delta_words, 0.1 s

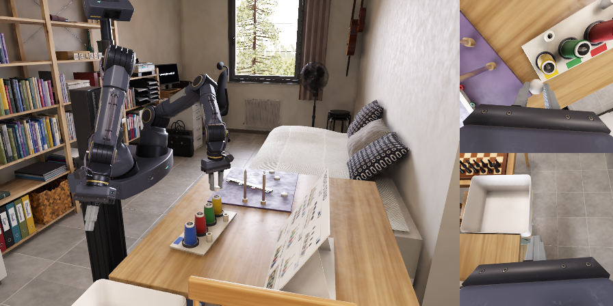R -420 511 855, -9 85 -52, -98 0 17, 0. L -55 536 1208, 0 100 0, -83 0 -56, 29. Base. Camera 1465, 0 31 95, 100 0 0

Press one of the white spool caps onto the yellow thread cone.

R right 0 open 1 L right 3 up 11 near 35 tipaway 0 close 11 B500500500
